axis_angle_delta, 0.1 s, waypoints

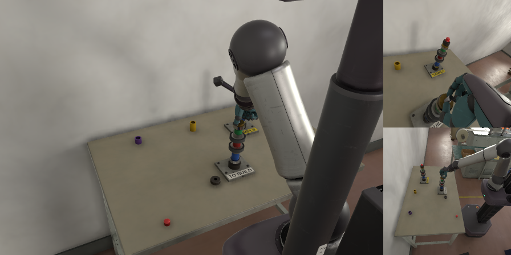R 565 -94 975, 16 13 -98, 60 -80 0, 4, tips 17 33 105, 18 60 107, 6 43 73, -10 40 65, -21 39 59. Camera -259 401 1605, 77 -29 -57, -35 -94 1

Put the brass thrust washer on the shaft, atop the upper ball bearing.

position: -0.1 0.0 -2.6; rotation: -0.10 0.09 0.99 0.4; gripper: 0.8; thumb: 0.0 -0.3 0.1; index: -0.1 0.3 0.1; middle: 0.0 0.0 0.0; ring: 0.0 0.0 0.0; little: 0.1 0.0 0.0
